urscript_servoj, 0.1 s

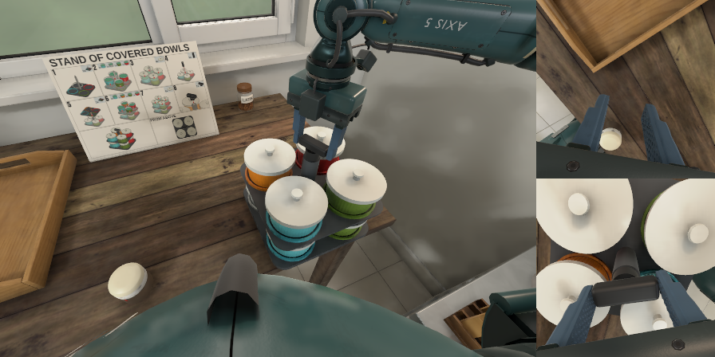R joints 108 38 -94 106 -75 92 115, 427 -133 222, 0 0 -100, -73 -68 0, 64. L joints 139 81 -122 106 -78 104 86, 373 429 247, 0 0 -100, 87 -48 0, 36. Torso joints 320. Base. Camera 108 -9 486, 67 -7 -74, -11 -99 0
servoj([1.8783, 0.6608, -1.6435, 1.8476, -1.3068, 1.6137, 2.0098]) # right
rq_move(106) # right
servoj([2.4274, 1.4110, -2.1251, 1.8511, -1.3671, 1.8180, 1.4938]) # left
rq_move(171) # left
set_torso([0.320])
set_base([0.000, 0.000, 0.0000])

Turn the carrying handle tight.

servoj([1.8912, 0.6554, -1.6568, 1.8450, -1.2989, 1.6061, 2.2362]) # right
rq_move(128) # right
servoj([2.4273, 1.4119, -2.1253, 1.8507, -1.3677, 1.8177, 1.4927]) # left
set_base([0.000, 0.000, -0.0001])
